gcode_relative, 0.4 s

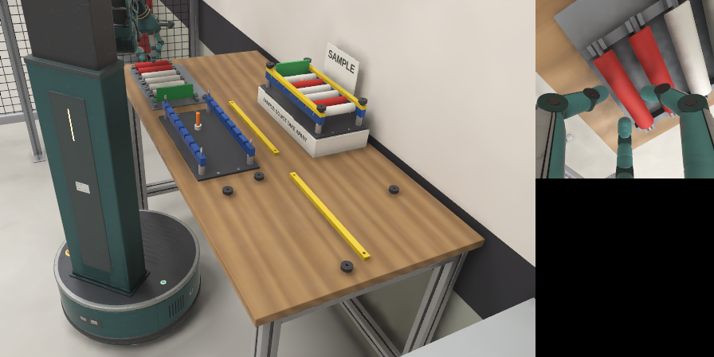R 430 114 47, -12 -13 -98, -96 25 8, 45, tips 0 -31 152, 27 15 153, -27 15 153. Base. Camera -1112 -858 756, 78 24 -57, 33 -94 7

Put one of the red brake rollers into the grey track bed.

G91 G1 X0.7 Y-0.5 Z-23.7 A0.0 B0.0 C0.0 S44.8
